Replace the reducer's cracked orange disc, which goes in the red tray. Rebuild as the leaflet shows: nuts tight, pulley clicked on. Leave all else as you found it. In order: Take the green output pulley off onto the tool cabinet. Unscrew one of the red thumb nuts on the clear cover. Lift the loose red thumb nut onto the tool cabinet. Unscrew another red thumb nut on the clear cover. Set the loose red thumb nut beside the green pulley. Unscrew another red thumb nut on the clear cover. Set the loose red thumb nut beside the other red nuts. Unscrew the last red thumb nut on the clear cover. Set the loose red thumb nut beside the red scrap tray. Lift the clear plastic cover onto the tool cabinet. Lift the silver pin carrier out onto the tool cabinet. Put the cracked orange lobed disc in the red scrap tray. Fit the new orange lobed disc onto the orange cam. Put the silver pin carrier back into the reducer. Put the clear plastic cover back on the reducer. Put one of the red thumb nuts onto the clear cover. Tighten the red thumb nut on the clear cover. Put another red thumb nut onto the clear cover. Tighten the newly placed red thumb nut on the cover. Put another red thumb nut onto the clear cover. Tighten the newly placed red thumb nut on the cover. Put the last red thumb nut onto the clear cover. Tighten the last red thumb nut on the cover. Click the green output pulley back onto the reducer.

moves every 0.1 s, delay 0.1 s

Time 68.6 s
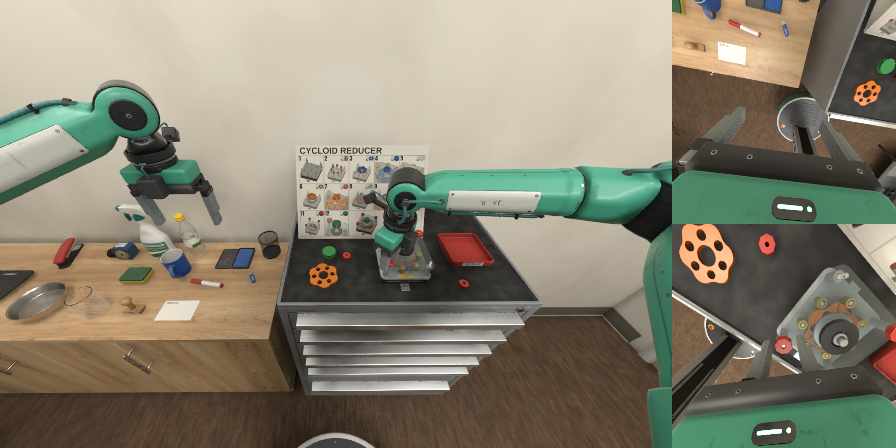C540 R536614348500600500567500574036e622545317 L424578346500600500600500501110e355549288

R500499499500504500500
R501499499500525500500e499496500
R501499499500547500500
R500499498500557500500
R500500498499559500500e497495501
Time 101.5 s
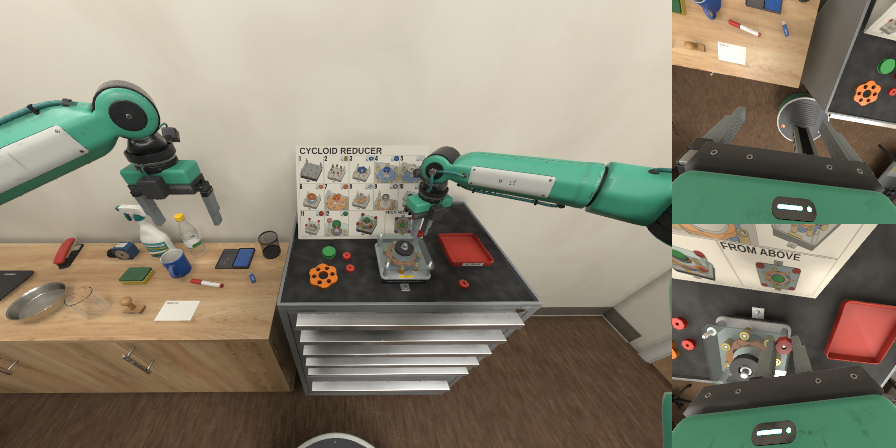C540 R564614376500600500593500536036e629546311 L424579345500600500600500501110e355549288

hold
R500499499500500500500
R500499499500504500500
R500499499500525500500
R501499498500547500500e498496501
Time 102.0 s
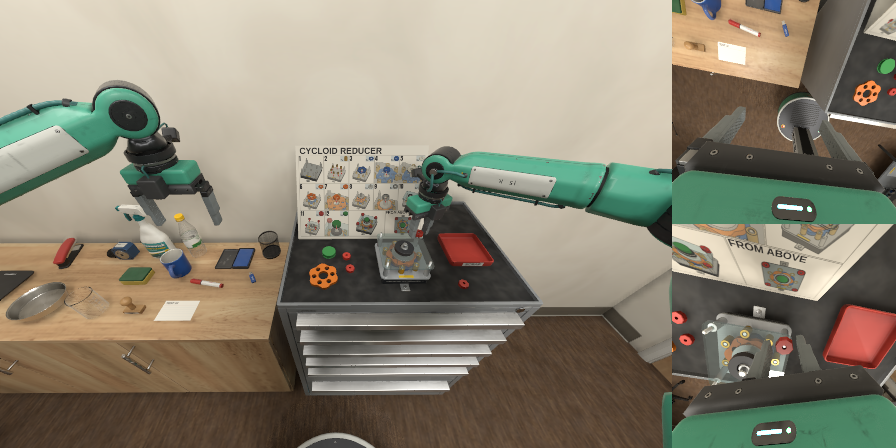C540 R563614376500600500597500523036e629546311 L424579345500600500600500501110e355549288

R501499498499557500500
R500499499499559500500e496495502
R500499499500559500500
R500499499500559500500
R500499499499559501500e496493502
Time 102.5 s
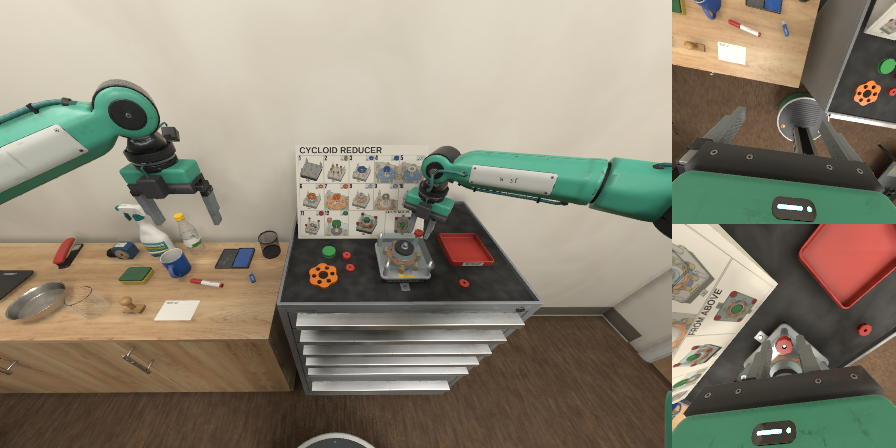C540 R564613375500600500564500424036e629543311 L424578345500600500600500501110e355549288

R500499499499559501500
R500499499500559500500
R500500499500559500500
R500499499500559500500e496495502
R501499499499559500500
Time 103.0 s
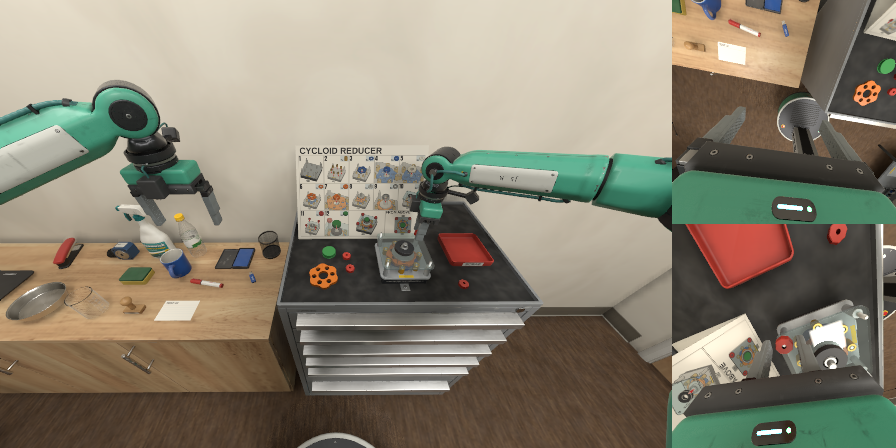C540 R563614376500600500459500409036e627540311 L424579345500600500600500501110e355549288

R501499499499559500500
R500499499500560500500e495493502
R500499499500560500500
R500498498499559500500
R501499498499559500500e494491502
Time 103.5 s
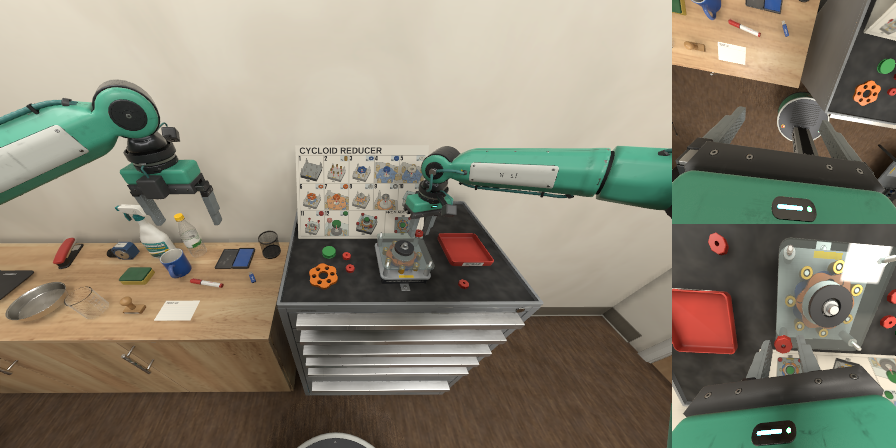C540 R564613376500600500401500487036e626537311 L424578345500600500600500501110e355549288

R501499499500559500500
R500499499500559500500
R500500498499559500500
R500499499499559500500e493491502
R500499500500559500500
